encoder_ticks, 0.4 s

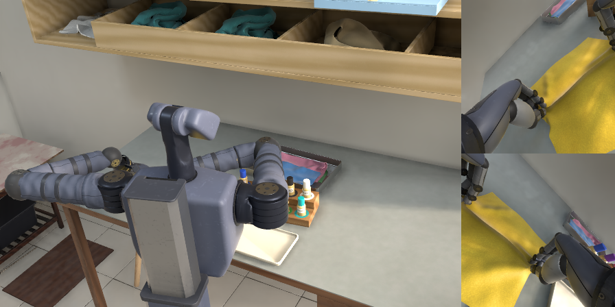R joints 85 -10 -96 112 53 -110 123, 352 127 30, 1 0 -100, 99 -11 1, 0, tips 16 34 123, 23 45 124, 6 43 123, -10 43 56, -22 41 51. L joints 88 95 -99 132 70 -47 21, 408 333 28, -1 1 -100, -93 38 1, 0, tips 19 -38 123, 26 -50 125, 5 -39 121, -10 -43 56, -22 -42 51. Torso joints 572. Base. Camera -1021 -513 1128, 81 28 -52, 27 -96 -10
3016,1937,953,3320,2648,801,3453,0,16,34,123,23,45,124,6,43,123,-10,43,56,-22,41,51,3050,3126,925,3548,2849,1513,2285,0,19,-38,123,26,-50,125,5,-39,121,-10,-43,56,-22,-42,51,572,0,0,2048

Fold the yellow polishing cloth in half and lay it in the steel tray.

3032,1937,988,3326,2672,779,3443,0,20,69,106,17,29,116,4,30,114,-10,43,56,-21,41,51,3068,3133,960,3554,2895,1473,2268,0,20,-71,106,19,-34,117,4,-29,114,-10,-44,55,-21,-41,51,573,0,0,2048
